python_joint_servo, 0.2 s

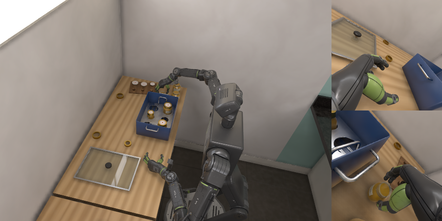R joints 91 77 -115 55 137 -45 -57, 470 -618 67, 0 0 -100, 97 25 0, 57, tips 15 11 124, 24 83 125, 6 83 125, -10 40 66, -21 39 60. L joints 18 49 -65 124 -32 -28 151, 382 15 70, 19 -93 -30, -98 -20 0, 76, tips 15 -1 124, 24 -92 125, 7 -92 125, -10 -40 66, -22 -39 59. Torso joints 465. Base. Camera 223 968 1348, 9 -73 -68, -97 -21 9
right.servo_j([1.585, 1.352, -2.004, 0.966, 2.391, -0.790, -1.003])
right.gripper.move(0.057)
right.move_thumb(0.015, 0.011, 0.124)
right.move_index(0.024, 0.083, 0.125)
right.move_middle(0.006, 0.083, 0.125)
right.move_ring(-0.010, 0.040, 0.066)
right.move_little(-0.021, 0.039, 0.060)
left.servo_j([0.307, 0.847, -1.130, 2.170, -0.563, -0.490, 2.641])
left.gripper.move(0.076)
left.move_thumb(0.015, -0.001, 0.124)
left.move_index(0.024, -0.092, 0.125)
left.move_middle(0.007, -0.092, 0.125)
left.move_ring(-0.010, -0.040, 0.066)
left.move_little(-0.022, -0.039, 0.059)
torso.move(0.465)
base.move(0.000, 0.000, 0.000)

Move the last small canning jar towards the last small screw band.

right.gripper.move(0.038)
right.move_thumb(0.015, 0.023, 0.124)
right.move_index(0.024, 0.071, 0.125)
right.move_middle(0.006, 0.072, 0.125)
right.move_ring(-0.010, 0.041, 0.066)
left.move_thumb(0.015, -0.002, 0.124)
left.move_little(-0.021, -0.039, 0.059)
